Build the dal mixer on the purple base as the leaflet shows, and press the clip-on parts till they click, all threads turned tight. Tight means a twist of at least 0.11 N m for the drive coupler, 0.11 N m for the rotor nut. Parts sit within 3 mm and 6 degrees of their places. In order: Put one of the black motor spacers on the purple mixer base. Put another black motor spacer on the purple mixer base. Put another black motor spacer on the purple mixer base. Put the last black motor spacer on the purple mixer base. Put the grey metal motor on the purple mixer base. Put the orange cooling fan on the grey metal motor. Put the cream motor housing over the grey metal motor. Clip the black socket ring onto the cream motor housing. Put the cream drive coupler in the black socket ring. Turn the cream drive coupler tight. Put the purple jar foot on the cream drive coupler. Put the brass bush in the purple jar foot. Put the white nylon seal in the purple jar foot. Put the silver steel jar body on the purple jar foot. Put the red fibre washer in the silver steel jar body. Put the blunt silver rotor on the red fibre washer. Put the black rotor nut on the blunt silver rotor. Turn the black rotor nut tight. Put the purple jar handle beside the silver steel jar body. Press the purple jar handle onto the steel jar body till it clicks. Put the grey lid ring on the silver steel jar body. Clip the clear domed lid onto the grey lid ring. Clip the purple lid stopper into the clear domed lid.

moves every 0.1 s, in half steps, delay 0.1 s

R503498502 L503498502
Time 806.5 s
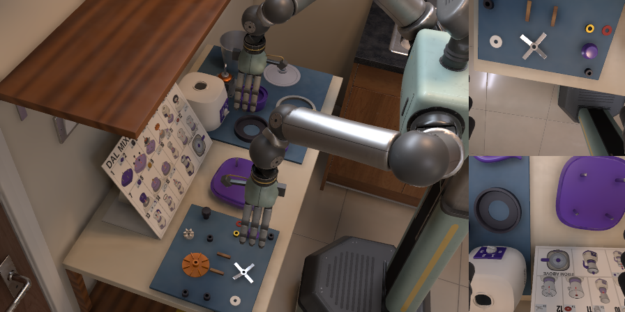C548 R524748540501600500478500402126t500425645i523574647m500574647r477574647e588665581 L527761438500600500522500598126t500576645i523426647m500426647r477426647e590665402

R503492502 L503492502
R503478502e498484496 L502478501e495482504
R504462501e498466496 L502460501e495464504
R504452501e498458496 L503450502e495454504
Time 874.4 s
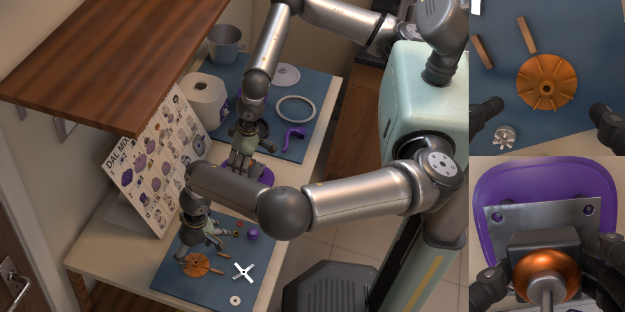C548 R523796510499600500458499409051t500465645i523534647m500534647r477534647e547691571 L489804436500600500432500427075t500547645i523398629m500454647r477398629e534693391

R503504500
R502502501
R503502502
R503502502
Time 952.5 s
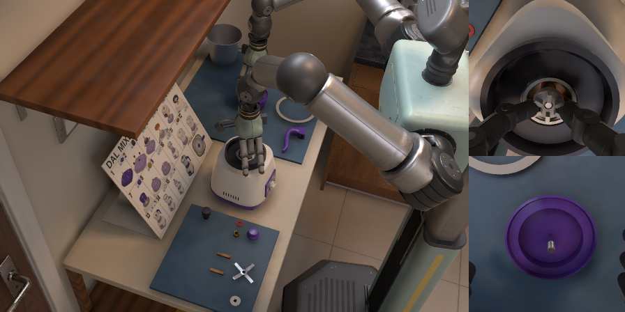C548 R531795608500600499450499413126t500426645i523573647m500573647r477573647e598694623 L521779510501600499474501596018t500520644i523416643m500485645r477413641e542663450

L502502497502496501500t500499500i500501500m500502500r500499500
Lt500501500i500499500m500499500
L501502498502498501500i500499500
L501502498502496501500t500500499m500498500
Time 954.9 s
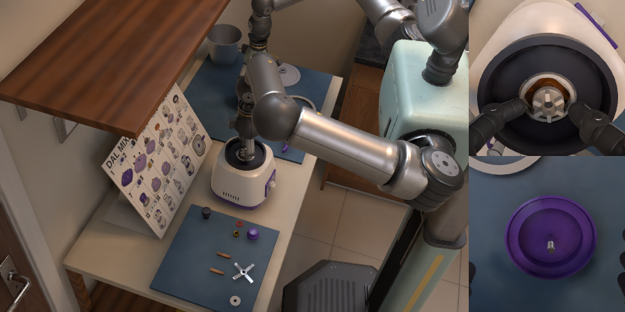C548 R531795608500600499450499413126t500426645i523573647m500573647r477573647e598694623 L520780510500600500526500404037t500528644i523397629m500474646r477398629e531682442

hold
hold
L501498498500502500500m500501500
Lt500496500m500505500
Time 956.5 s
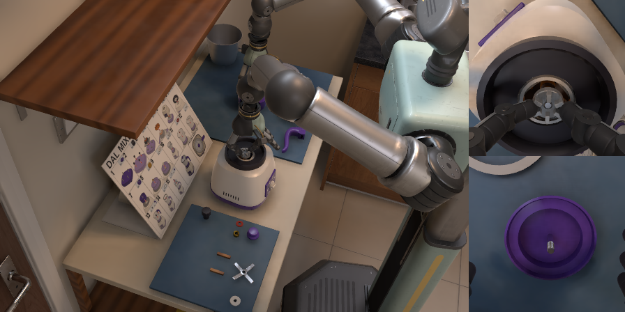C548 R531795608500600499450499413126t500426645i523573647m500573647r477573647e598694623 L521780510500600500402500481018t500520644i523410639m500484645r477412640e538668447

L501500496500608500500i500505503r500507504
L501500496502608501500e514484515
L502500497502608501500t500488496i500505503m500516494r500505503e509492509
L501502496500610503500e503500507
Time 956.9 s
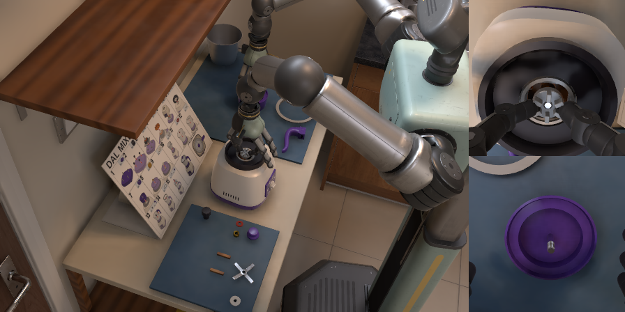C548 R532795608500600499450499413126t500426645i523573647m500573647r477573647e598694623 L521779510501600500419500558018t500520644i523415642m500484645r477418644e542663449

L501502496500608503500e496506502
L502502497502608501500e498504503
L501502498500606500500e498506503
L501502498502602501500e498506503
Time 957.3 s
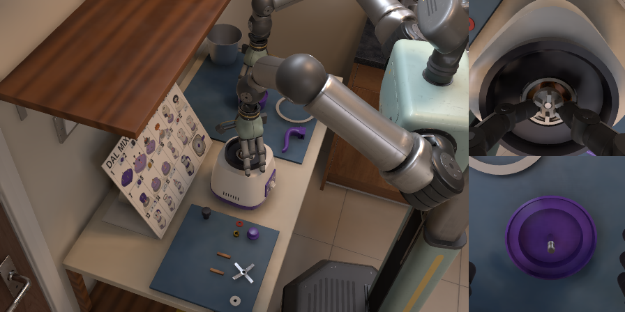C548 R531795608500600499450499413126t500426645i523573647m500573647r477573647e598694623 L521779510500600500476500597018t500520644i523418644m500484645r477420645e542663450

L502500497502564501500
L502500497502524501500
hold
hold
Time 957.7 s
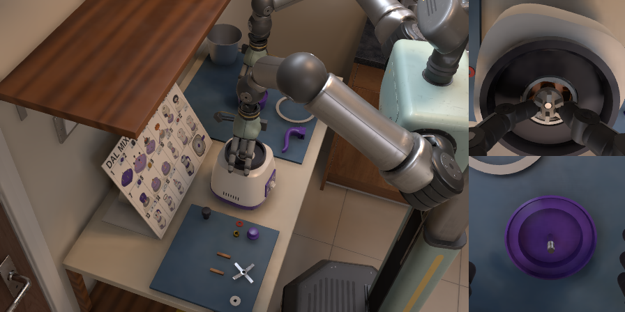C548 R531795608500600499450499413126t500426645i523573647m500573647r477573647e598694623 L520779510500600500525500597018t500520644i523418644m500484645r477421645e542662450

Lt500491497m500512496
L501502498500496500500t500497499m500504499
Lt500501500m500499500
hold
L502500497503496500500t500501500m500499500
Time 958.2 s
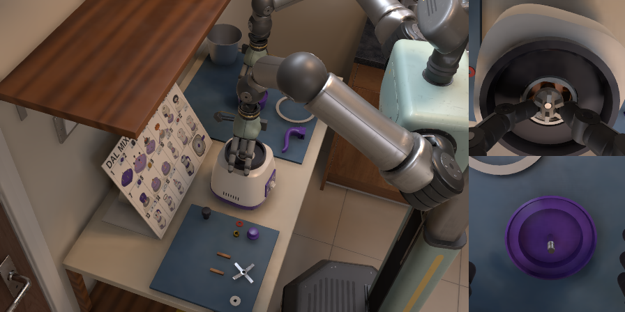C548 R532795608500600499450499413126t500426645i523573647m500573647r477573647e598694623 L520779510500600500524500597019t500521645i523418644m500484645r477421645e542663450

L502500497501488498500t500501500m500499500
L502500497500454500500t500503500m500497500
L503500500500416500500t500506500i500493496m500492501r500492496
L504498498500396500500t500507500i500489493m500490501r500487492
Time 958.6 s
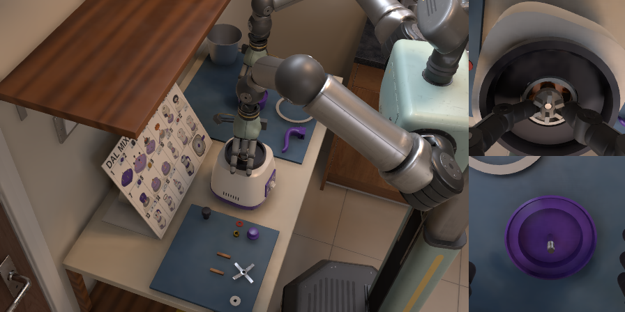C548 R531795608500600499450499413126t500426645i523573647m500573647r477573647e598694623 L520780510500600500509500600022t500523645i523418644m500482645r477421645e541664449

L502498497500392500500t500506500i500485490m500490501r500488493
L501498498500386500500t500502500i500487490m500496501r500490493
L503498500500388500500i500491493m500500501r500490493
L503498500500388500500t500499500m500502500r500492493
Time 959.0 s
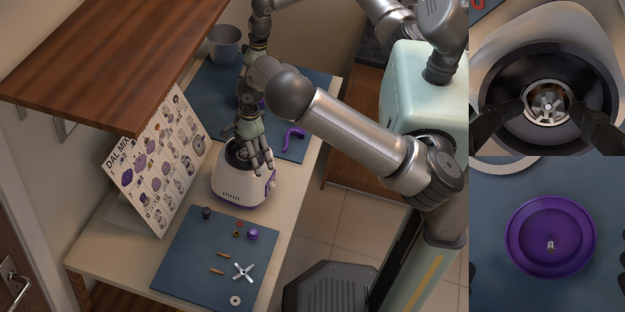C548 R531795608500600499450499413126t500426645i523573647m500573647r477573647e598694623 L521780510500600500426500568039t500529645i523402634m500472647r477406636e535673444

L501498498500390500500i500496496r500492493
L501498498500388500500i500497497r500493494e489528495
L501498498500398500500i500497497r500496496
L504498498500434500500i500497498r500496496
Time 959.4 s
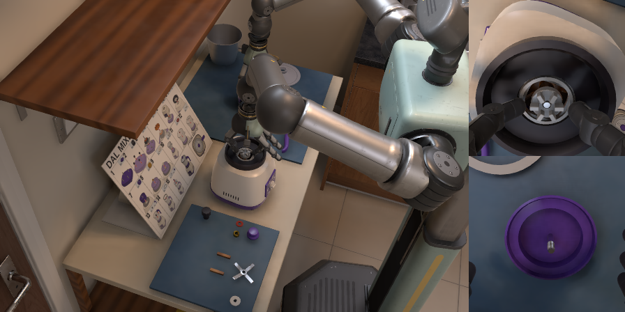C548 R531795608500600499450499413126t500426645i523573647m500573647r477573647e598694623 L521780510500600500400500502037t500528645i523401632m500474646r477401632e533678442

L504498498r500498498
Li500497497
hold
Lt500499500m500501500
